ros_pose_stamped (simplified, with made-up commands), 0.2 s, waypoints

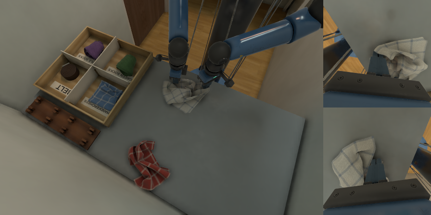R 270 -112 27, 2 1 -100, -96 -29 -2, 2. L 244 32 56, 0 0 -100, 86 -51 0, 2. Base. Camera 664 68 731, -30 -22 -93, -50 86 -4
right_pose: {position: {x: 0.2703, y: -0.1115, z: 0.0269}, orientation: {x: -0.804, y: 0.595, z: -0.005, w: 0.008}}
right_gripper: {position: 0.0015}
left_pose: {position: {x: 0.2444, y: 0.0321, z: 0.0556}, orientation: {x: -0.867, y: -0.497, z: 0.001, w: 0.001}}
left_gripper: {position: 0.0018}
base: {forward: 0.0000, left: 0.0000, turn_left: 0.000}

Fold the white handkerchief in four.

right_pose: {position: {x: 0.2684, y: -0.1184, z: 0.0519}, orientation: {x: -0.804, y: 0.595, z: -0.013, w: 0.016}}
right_gripper: {position: 0.0000}
left_pose: {position: {x: 0.2441, y: 0.0366, z: 0.0716}, orientation: {x: -0.816, y: -0.577, z: 0.002, w: 0.001}}
left_gripper: {position: 0.0000}
base: {forward: 0.0000, left: -0.0007, turn_left: 0.000}
